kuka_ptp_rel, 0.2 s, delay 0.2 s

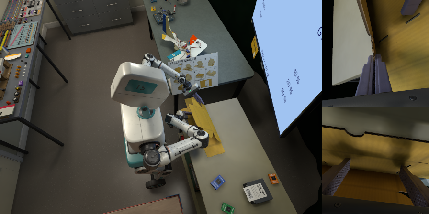R joints 78 -10 -121 106 -156 98 -53, 420 78 19, 82 4 -57, -5 100 0, 104. L joints 56 71 -84 106 -72 19 -98, 508 210 32, 50 -63 -59, -75 2 -66, 2. Torso joints 343. Base. Camera 106 -502 1303, 5 51 -86, 98 -20 -7

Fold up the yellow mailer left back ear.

R: PTP_REL {A1 0.08, A2 0.01, A3 0.10, A4 0.04, A5 0.09, A6 0.01, A7 -0.07}
L: PTP_REL {A1 4.49, A2 -1.29, A3 -0.78, A4 -2.39, A5 6.48, A6 7.86, A7 0.30}
L: GRIP(0.0)
